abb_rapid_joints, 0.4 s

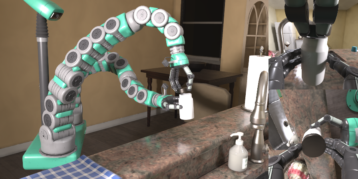R joints 45 7 -15 9 24 34 -141, 616 -413 183, 18 -17 -97, -47 85 -23, 47, tips 0 -32 145, 12 32 146, -12 31 146. L joints -69 10 30 23 146 13 -117, 625 -419 110, 58 -81 7, -81 -59 -6, 52, tips 0 37 145, 12 -33 146, -12 -33 146. Camera 305 -1628 430, 8 98 -20, 100 -8 2
T_ROB_R: MoveAbsJ [45.3,7.1,-14.5,9.4,24.5,33.9,-141.3], vmax, fine, tool0;
T_ROB_R: g_MoveTo 47.1;
T_ROB_R: Set_thumb [0.0,-32.3,144.6];
T_ROB_R: Set_index [11.5,32.5,146.1];
T_ROB_R: Set_middle [-11.5,31.5,146.2];
T_ROB_L: MoveAbsJ [-68.7,10.3,30.2,23.1,145.8,13.0,-116.8], vmax, fine, tool0;
T_ROB_L: g_MoveTo 52.1;
T_ROB_L: Set_thumb [0.0,36.6,144.8];
T_ROB_L: Set_index [11.5,-32.7,146.4];
T_ROB_L: Set_middle [-11.5,-32.5,145.9];

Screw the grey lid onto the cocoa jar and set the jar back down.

T_ROB_R: MoveAbsJ [49.7,7.0,-16.4,9.2,28.7,33.8,-142.0], vmax, fine, tool0;
T_ROB_R: g_MoveTo 32.2;
T_ROB_R: Set_thumb [0.0,-1.1,133.1];
T_ROB_R: Set_index [11.5,5.8,138.9];
T_ROB_R: Set_middle [-11.5,5.7,138.4];
T_ROB_L: g_MoveTo 37.1;
T_ROB_L: Set_thumb [0.0,3.9,133.9];
T_ROB_L: Set_index [11.5,-7.4,139.8];
T_ROB_L: Set_middle [-11.5,-5.5,138.2];
